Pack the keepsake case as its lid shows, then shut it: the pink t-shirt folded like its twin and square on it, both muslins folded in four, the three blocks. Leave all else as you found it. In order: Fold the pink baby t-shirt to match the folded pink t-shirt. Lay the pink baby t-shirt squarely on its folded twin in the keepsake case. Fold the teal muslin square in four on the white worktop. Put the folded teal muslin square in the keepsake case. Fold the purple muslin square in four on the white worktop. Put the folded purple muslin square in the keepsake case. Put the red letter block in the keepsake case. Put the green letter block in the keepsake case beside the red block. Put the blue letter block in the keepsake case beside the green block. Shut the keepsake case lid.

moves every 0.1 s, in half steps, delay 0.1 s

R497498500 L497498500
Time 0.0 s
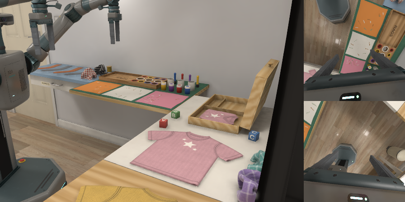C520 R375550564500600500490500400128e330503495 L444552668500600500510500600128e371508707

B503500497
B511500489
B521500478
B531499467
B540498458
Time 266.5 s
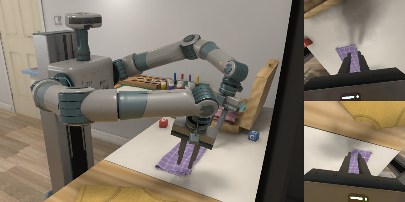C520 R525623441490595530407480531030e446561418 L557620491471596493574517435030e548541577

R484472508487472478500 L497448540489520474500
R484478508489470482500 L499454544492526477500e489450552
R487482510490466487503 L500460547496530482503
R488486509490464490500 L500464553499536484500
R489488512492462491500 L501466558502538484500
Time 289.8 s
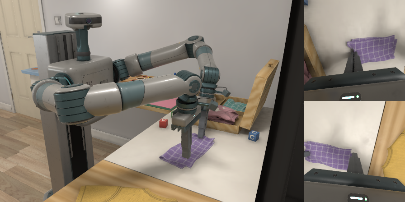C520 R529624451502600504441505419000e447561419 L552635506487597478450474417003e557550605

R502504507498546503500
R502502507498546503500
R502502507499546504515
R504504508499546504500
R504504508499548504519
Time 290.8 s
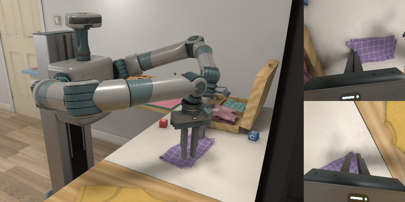C520 R531626454498600503403498477026e452559423 L552635506487597478450474417003e557550605

R504502508498546503504e515492514
R502504507498546503500
R502504507499546504500
R504508508499546504500
R504514508500548503500
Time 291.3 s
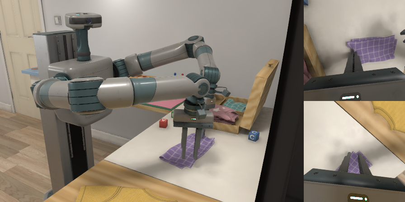C520 R532628455495600503401495511030e455557425 L552635506487597478450474417003e557550605

R503518510499548502500
R503518510499548502500
R503518510498548503500
R503520510498544503500
R501522506499532502500
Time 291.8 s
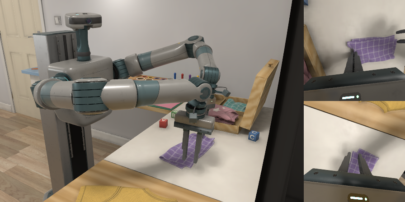C520 R533632457494600503411493546030e457558427 L552635506487597477450474417003e557550605

R499524504
R499524502
R497522500500500500494
R496516502
R495506504500500500490
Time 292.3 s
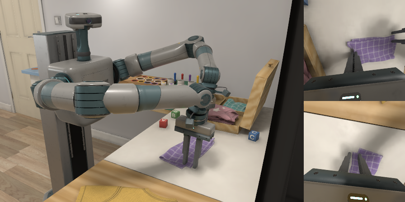C520 R533637457494600504415493552024e457561426 L552635506487597478450474417003e557550605

R494502505
R492502504500500500491
R491502506500498500491
R492504504500500500495
R491502506500500500495
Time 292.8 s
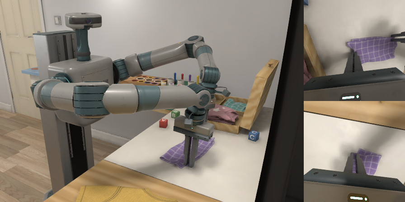C520 R532637458494600504415493552002e457561426 L552635507487597477450474417003e557550605

R489502504
R489502504e500498500
R490504503e500498500
R493504502
hold
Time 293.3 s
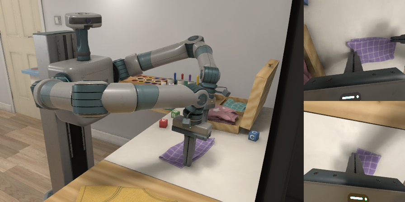C520 R531637459494600504415493552002e456560425 L552634507487597477450474417003e557550605

hold
R494494501 L500502500
R493488502 L500504500
R494486501 L502504504
R496488502 L501500508500500500517
R497490500 L503498512
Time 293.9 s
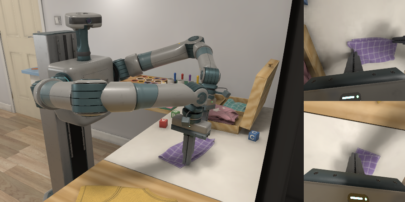C520 R530635459494600504415493552002e455559425 L552635507487597478450474417020e557551605

L505498514500500500510
R499494502 L506498512
R499494502 L506496512
R496494502501500498500 L508494516
R496494502505500496500 L511490518501500498500
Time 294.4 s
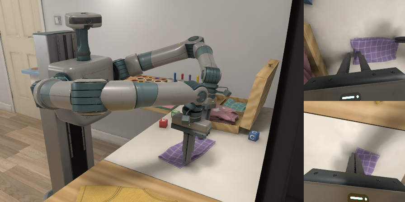C520 R530634459494600504415493552002e455558425 L554635510487597478450474417030e557551608

R496494502508500496500 L513488522
R497494500508500496500 L516486519504500498500
R497494500508500496500 L518478509509500494500
R497494500506500495500 L523468492514500491500
R497494500506500495500 L526460482518500489500
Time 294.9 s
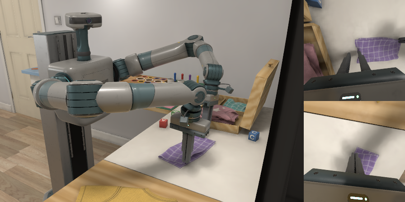C520 R530633459497600509415493552002e452559423 L558632512489598482449479416030e556548608

R496494502506500495500 L525460476520500487500
R496494502509500494500 L526468472517500490500
R496494502509500494500 L527476468513500492500
R497494500 L519486474
R499496502504500498500
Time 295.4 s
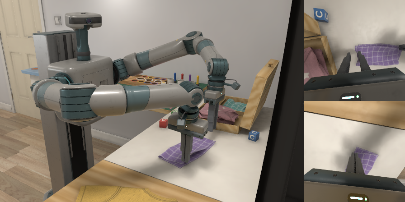C520 R529633459501599515414493551002e449561420 L564625506496600493448492415030e553544594

hold
L500498503500500497500
hold
hold
L497498500500500500500
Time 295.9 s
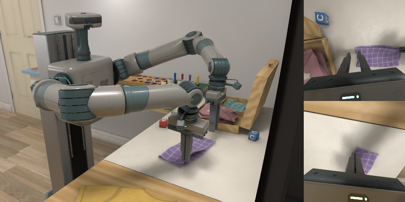C520 R530632460501599516414493551002e448561420 L564625506497600494448493415030e553544593

R495488504
R488472509503500502500
R482458511505500504500
R480456513506500505500
R478460513506500505500
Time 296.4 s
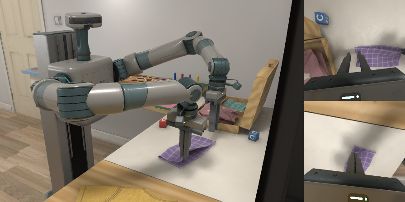C520 R527627461500598518415490551002e447559420 L564625506497600494448493415030e553544593

R480468513509500504500
R476476509509500504500
R472484504508500503500
R468488499508500503500
R469492494508500503500
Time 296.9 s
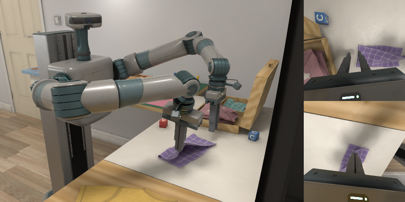C520 R522622462497597524415485550002e444558418 L564625506497600494448493415030e553544593

R476498492506498505500
R485504494507498508500
R496514495506498512500
R504524495506498515500
R510536493505498516500e540522520
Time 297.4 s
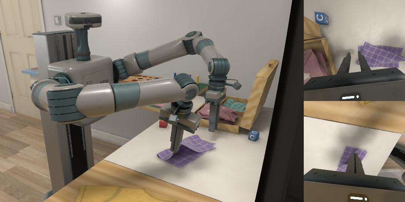C520 R520624461490595529416477548002e444561417 L564625506497600494448493415030e553544593

R516544489504498515500
R516538489502498511500
R509524494
hold
R499500502500500500500
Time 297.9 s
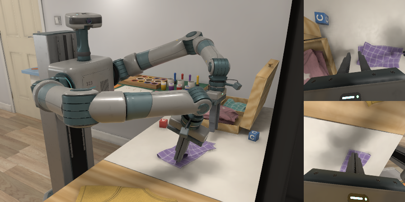C520 R522631459483594531417469547002e450565420 L564625506497600494448493415030e553544593

hold
hold
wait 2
L498498496500516500500
L497498490500532500500
L498500486500544500500
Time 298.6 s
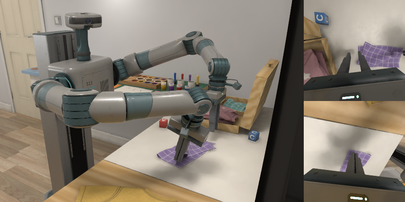C520 R522631459483594531417469547002e450565420 L564625505496600494444493417030e553544592

L498500483500546500500e500514473
L496500485498546499500
L496498485500546497500
L496500485500546497500
L496500485500546500500
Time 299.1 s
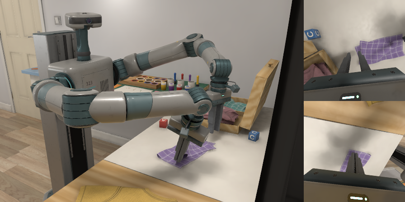C520 R522631459483594531417469547002e450565420 L564625502495600495419493441030e553547588

L498500483500546500500
L496500485500548500500
L496498485498548499500
L496498485498546499500
L496498485498546499500
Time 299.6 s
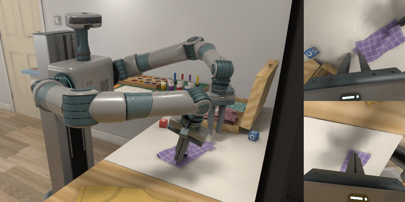C520 R522631459483594531417469547002e450565420 L563626498494600497404493473030e553550583

L498500483501546498500
L496500485501546498500
L496500485501546498500
L496508482500546500500
L496514479500544500500
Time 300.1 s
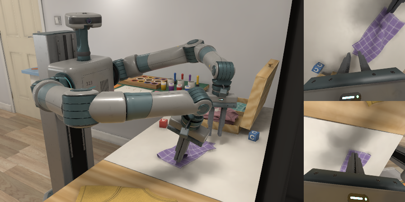C520 R522631459483594531417469547002e450565420 L563626494494600500401494508030e552553578

L497520478500544500500
L495522476500544500500
L495522476502544501500e490524457
L497522478503542500500e487520460
L496524485501530498500
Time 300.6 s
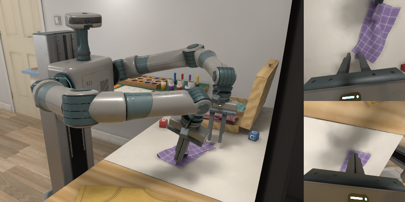C520 R522631459483594531417469547002e450565420 L562631489493600502409493540030e551557570

L499526494
L498526499
L499524502500500500495
L496518502
L494508505500500500494
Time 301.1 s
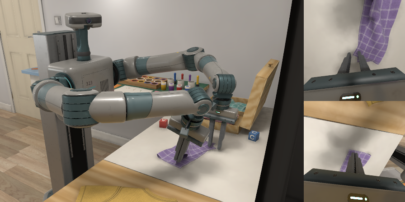C520 R522631459483594531417469547002e450565420 L562636487494600504413493549025e551561568

L492502507
L492498507498500499481
L492498507
L491498506
L491500506
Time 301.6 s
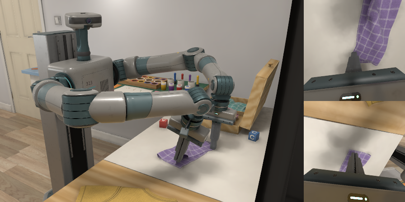C520 R522631459483594531417469547002e450565420 L561637488495600503413494549000e551560570

L491498506
L492498507
L492498507
L494500505
hold
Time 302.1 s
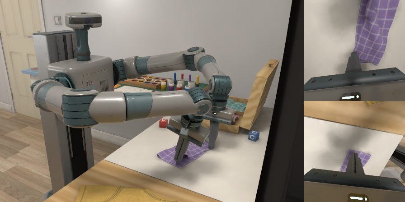C520 R522631459483594531417469547002e450565420 L559637489495600503413494549000e552560571

hold
hold
L499490502
L499482502502500501517
L504476498
L511476496500500503525
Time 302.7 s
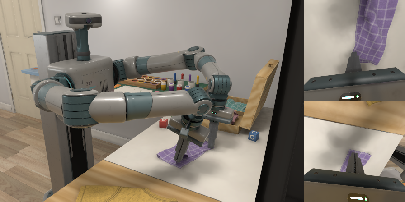C520 R522631459483594531417469547002e450565420 L559636489494600504413493549017e551559571

L516476492
L516480492500500503500
L509486494
L504492498
hold
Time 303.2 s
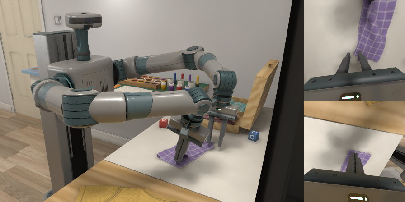C520 R522631459483594531417469547002e450565420 L562632487493600504413491549034e550559568

hold
hold
hold
L500498503
L502498504
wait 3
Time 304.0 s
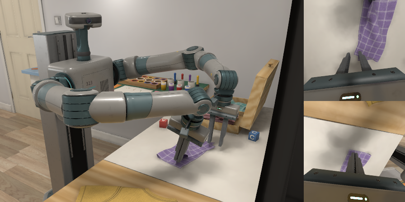C520 R522631459483594531417469547002e450565420 L562632487493600504413492549034e550559568

L498504503500510500500
L497510508500522500500
L496516509500532500500
L496516509500532500500
L497516508500524500500
L498516503
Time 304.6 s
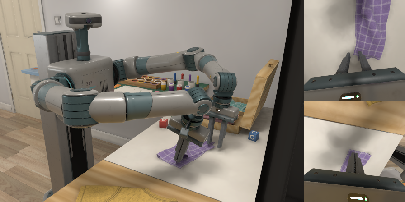C520 R522631459483594531417469547002e450565420 L562634489493600506423491563034e551561569

L499516502
L499514502500500500493
L498508503
L494504505500500500495
L492502507
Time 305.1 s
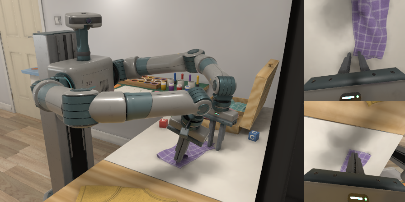C520 R522631459483594531417469547002e450565420 L562637489494600506425491566021e551562569

L492502507500500500495
L491502508
L492502507500500500492
L492502507500500500492
L494502508500500500495
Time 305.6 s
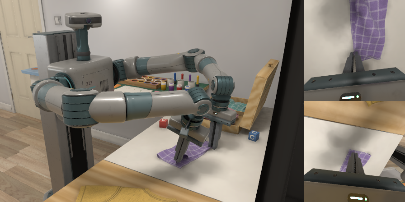C520 R522631459483594531417469547002e450565420 L561637490494600506425492566008e552562570

L494502508
L494502508
L494502508
L493502510
hold
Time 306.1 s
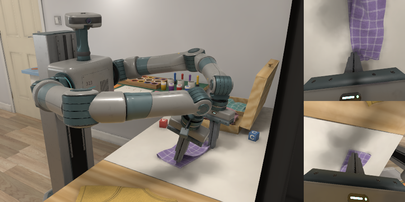C520 R522631459483594531417469547002e450565420 L560637491494600505425492566002e552561572

L496502505
hold
hold
R499496502500504497500 L498492503498500503500
R498492503499506494500 L496482505494500505500
R498488503499510494500 L496472509491498506500
